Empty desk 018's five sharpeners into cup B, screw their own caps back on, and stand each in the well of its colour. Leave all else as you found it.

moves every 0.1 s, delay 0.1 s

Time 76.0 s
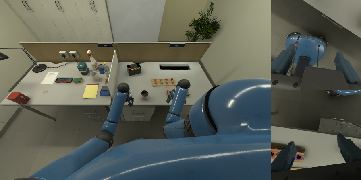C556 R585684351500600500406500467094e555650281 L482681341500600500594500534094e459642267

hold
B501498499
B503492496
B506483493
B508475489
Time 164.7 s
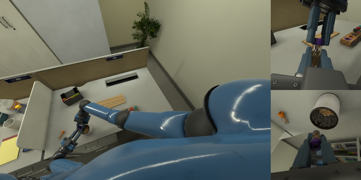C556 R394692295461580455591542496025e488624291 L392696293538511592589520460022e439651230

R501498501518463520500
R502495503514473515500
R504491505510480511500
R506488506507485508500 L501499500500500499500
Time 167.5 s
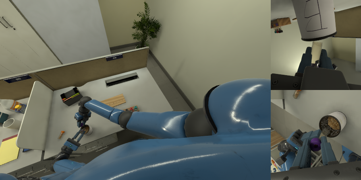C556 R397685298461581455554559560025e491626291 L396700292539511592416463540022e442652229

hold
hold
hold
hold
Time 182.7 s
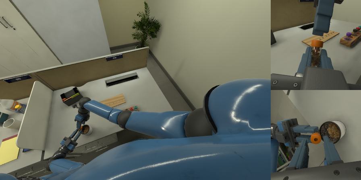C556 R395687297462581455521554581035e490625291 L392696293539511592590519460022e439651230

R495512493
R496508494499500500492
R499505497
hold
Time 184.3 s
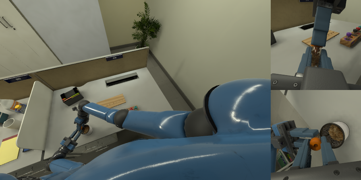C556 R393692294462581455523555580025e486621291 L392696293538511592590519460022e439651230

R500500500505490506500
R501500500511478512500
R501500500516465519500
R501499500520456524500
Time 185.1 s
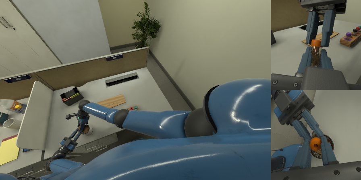C556 R393692294462581455427504568025e486621291 L392696293539511592589520460022e439651230

R500499500522454526500
R500499501522454526500
R500499501522454526500
R500499501522454526500
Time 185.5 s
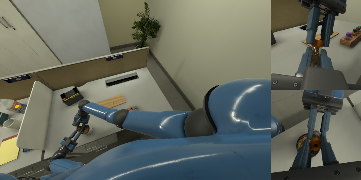C556 R393692294462581455410457499025e486621291 L392696293539511592589520460022e438651230

R500499500522454526500
R500499500522454526500
R500499500521454526500
R500499500521454527500
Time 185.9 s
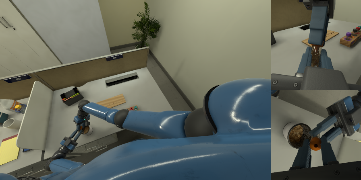C556 R393692294463581455458442430025e486622291 L392696293539511592589520460022e439651230

R500499500521454527500
R500499500522453526500
R500499500522454526500
R500499500521454526500
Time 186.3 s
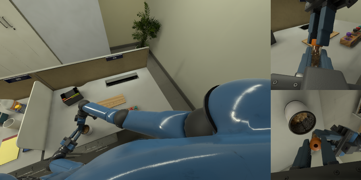C556 R393692294463581455537469413025e486621291 L392696293539511592590520460022e439651230

R500499500521453526500
R501499500521453527500
R501499500521454526500
R501499500521454526500
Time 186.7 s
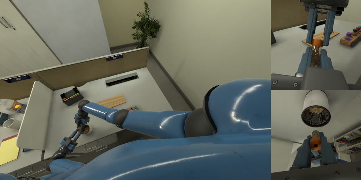C556 R394692294463581455589518459025e486622291 L392696293539511592590519460022e439651230

R501499500522453526500
R501499501521455525500
R501498501517463521500
R502495502513473515500
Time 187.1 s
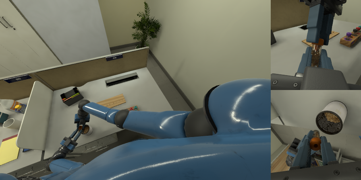C556 R394691295463581455578554532025e486622291 L392696293539511592590519460022e439651230

R505491505509480511500
R506488507507485509500 L501500500500500499500
R506489506504491505500 L502500500497499493500
R505491504 L504500499493498484500
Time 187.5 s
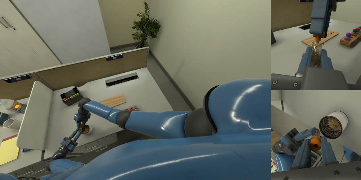C556 R396687297462581455555559559025e489625291 L392696293539511592590517460022e439651230

R503494503 L506500497488497472500
R501498501 L508500495484496462500
L510502495482495457500
L511504496481494455500
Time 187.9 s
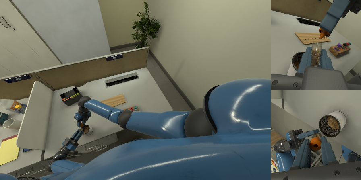C556 R397685298463581455555559560025e491626291 L396697291539511592585457469022e442652229

L509504496481494454500
L508504497481495453500
L506503498481495453500
L504503499481495454500
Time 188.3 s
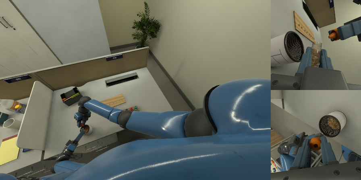C556 R397685298463581455555559560025e490626291 L399699290538510592543410492022e444652229

L501503500481495454500
L500502501480494454500
L498500502480494454500
L497500503481495454500
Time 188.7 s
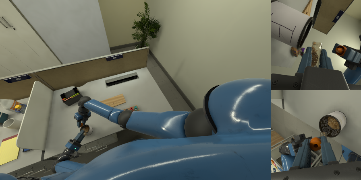C556 R397685298463581455555559560025e491626291 L399700290538511592474406522022e445652229

L495500503481495455500
L494500503482495458500
L495500503487496468500
L497500502492497479500
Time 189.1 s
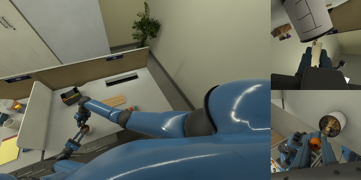C556 R397685298463581455555559560025e491626291 L397700292538511592420455539022e442652229

L498500501495498490500
hold
L500500499500500500500
hold
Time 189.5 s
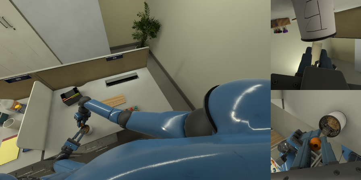C556 R397685298463581455555559560025e490626291 L396700292538511592415464539022e442652229

L500499500
hold
hold
hold
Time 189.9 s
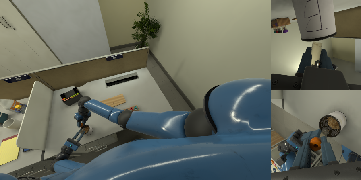C556 R397685298463581455555559560025e491626291 L396700292538511592415464539022e442652229

hold
hold
hold
hold
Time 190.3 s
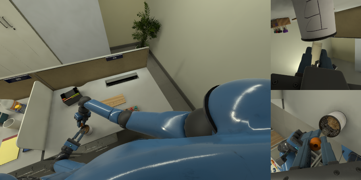C556 R397685298463581455555559560025e490626291 L396700292538511592415464539022e442652229

L502500499503501507500
L503499499507502516500
L505499498512503527500
L506499497516505538500
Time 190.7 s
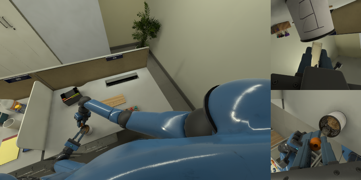C556 R397685298463581455555559560025e491626291 L397700292538511592424447537022e442652229

L506500496518506544500
L505500497519506547500
L503499498520505547500
L500498498520505547500
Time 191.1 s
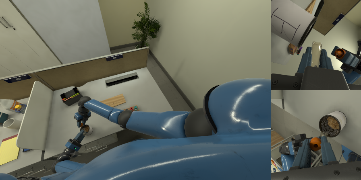C556 R397685298463581455555559560025e490626291 L399700290538511592481404520022e445652229

L498497499520506547500
L497496501520506547500
L495495502520506547500
L492495503519505547500
